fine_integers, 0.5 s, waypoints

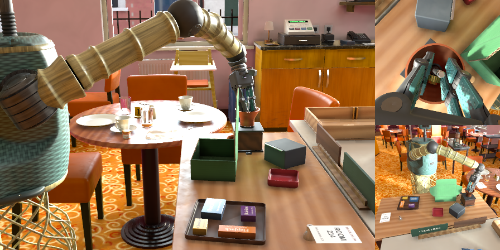R 894 -22 969, 1 -43 -90, -100 2 -2, 24. Base. Camera 18 -1481 1408, 37 88 -29, 92 -39 -2
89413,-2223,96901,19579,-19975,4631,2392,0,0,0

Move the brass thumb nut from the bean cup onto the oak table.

89317,-2004,99207,19573,-19976,4647,2174,-9,1,1
